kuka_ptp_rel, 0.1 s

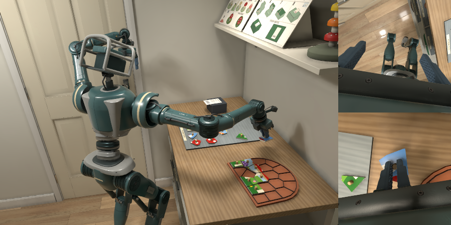R joints 109 97 -107 74 -97 67 10, 372 -719 92, 34 -22 -92, -53 -85 1, 10. L joints 153 31 -120 90 -39 99 -131, 386 158 388, 0 0 -100, 0 -100 0, 110. Torso joints 357. Base. Camera -866 -915 834, 76 48 -44, 51 -86 -7

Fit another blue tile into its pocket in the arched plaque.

R: PTP_REL {A1 1.07, A2 1.69, A3 0.09, A4 -1.35, A5 -0.45, A6 0.76, A7 -1.34}
R: GRIP(0.0)
L: PTP_REL {A1 -0.03, A2 0.03, A3 -0.02, A4 0.08, A5 -0.03, A6 -0.08, A7 0.02}
